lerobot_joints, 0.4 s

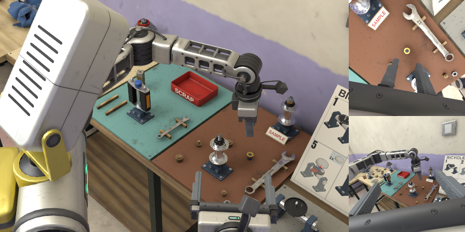R joints 38 44 -6 129 -73 60 -17, 373 -93 391, 25 97 -8, 97 -24 3, 110. L joints 91 49 -93 81 -94 82 11, 544 305 132, 14 2 -99, -36 -93 -7, 33. Torso joints 398. Base. Camera 188 -624 1035, 11 74 -66, 99 -16 -1
{"right_j1.pos": 37.9, "right_j2.pos": 43.6, "right_j3.pos": -6.1, "right_j4.pos": 129.0, "right_j5.pos": -73.2, "right_j6.pos": 59.9, "right_j7.pos": -17.3, "right_grip.pos": 100, "left_j1.pos": 91.2, "left_j2.pos": 49.4, "left_j3.pos": -92.7, "left_j4.pos": 81.2, "left_j5.pos": -94.3, "left_j6.pos": 82.0, "left_j7.pos": 10.8, "left_grip.pos": 30, "t1.pos": 398.1, "forward.pos": 0.0, "left.pos": 0.0, "turn_left.pos": 0.0}

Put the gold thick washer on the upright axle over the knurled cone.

{"right_j1.pos": 37.8, "right_j2.pos": 43.6, "right_j3.pos": -6.1, "right_j4.pos": 129.0, "right_j5.pos": -73.2, "right_j6.pos": 59.9, "right_j7.pos": -17.4, "right_grip.pos": 100, "left_j1.pos": 84.8, "left_j2.pos": 49.3, "left_j3.pos": -93.3, "left_j4.pos": 80.7, "left_j5.pos": -100.2, "left_j6.pos": 73.4, "left_j7.pos": 41.3, "left_grip.pos": 30, "t1.pos": 398.5, "forward.pos": -0.1, "left.pos": 0.0, "turn_left.pos": 0.0}
